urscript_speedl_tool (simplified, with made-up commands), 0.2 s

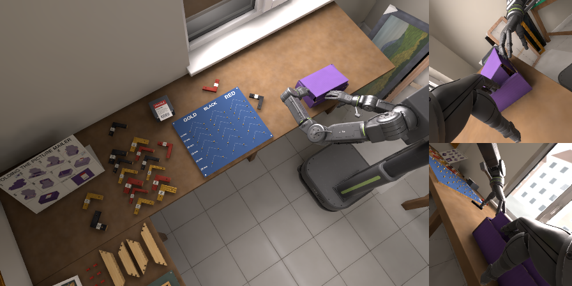R 681 1608 798, -42 88 21, -79 -47 39, 81, tips 12 -10 103, 17 87 105, 3 89 105, -9 88 103, -24 88 86. L 499 1605 820, 14 98 12, -82 18 -54, 81, tips 13 11 103, 17 -88 105, 3 -90 105, -10 -90 102, -23 -87 86. Base. Camera 2444, -1 95 32, 100 1 0

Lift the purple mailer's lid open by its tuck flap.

right: speedl(in_tool([-0.013, 0.058, -0.073, 0.00, 0.00, 0.00]), a=5)
right: rq_move(0)
right: set_thumb([0.000, 0.000, 0.000])
right: set_index([0.000, 0.000, 0.000])
right: set_middle([0.000, 0.000, 0.000])
right: set_ring([0.000, 0.000, 0.000])
right: set_little([0.000, 0.000, 0.000])
left: speedl(in_tool([0.000, 0.000, 0.000, 0.00, 0.00, 0.00]), a=5)
left: rq_move(0)
left: set_thumb([0.000, 0.000, 0.000])
left: set_index([0.000, 0.000, 0.000])
left: set_middle([0.000, 0.000, 0.000])
left: set_ring([0.000, 0.000, 0.000])
left: set_little([0.000, 0.000, 0.000])
set_base([0.000, 0.000, 0.00])
